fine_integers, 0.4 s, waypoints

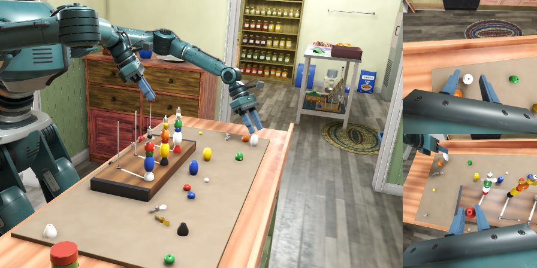R 387 110 206, 54 20 -82, 34 -94 0, 24. L 698 331 78, 54 -20 -82, -34 -94 0, 45. Base. Camera 873 -1000 508, -26 91 -33, 95 29 6
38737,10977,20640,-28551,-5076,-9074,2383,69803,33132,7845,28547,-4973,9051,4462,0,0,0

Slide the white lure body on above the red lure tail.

38737,10977,19840,-28602,-4879,-9000,64,69807,33075,7886,28546,-5006,8992,4463,28,32,0
